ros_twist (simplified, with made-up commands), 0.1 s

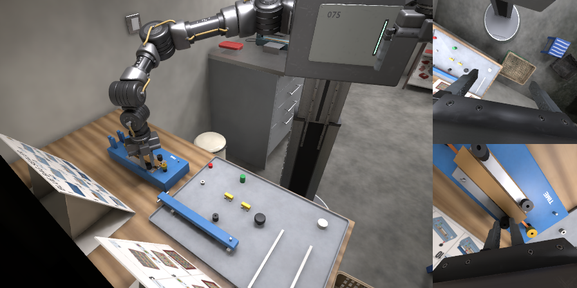R 443 -600 86, 1 0 -100, -66 75 0, 20. L 297 112 465, 0 0 -100, 0 100 0, 110. Camera 991 -151 714, -73 -24 -64, -30 95 -2

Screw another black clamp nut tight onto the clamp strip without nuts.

right_twist: {linear: {x: 0.004, y: -0.004, z: 0.000}, angular: {x: 0.01, y: 0.00, z: -1.85}}
right_gripper: {position: 0.000}
left_twist: {linear: {x: 0.000, y: 0.000, z: 0.000}, angular: {x: 0.00, y: 0.00, z: 0.00}}
left_gripper: {position: 0.110}
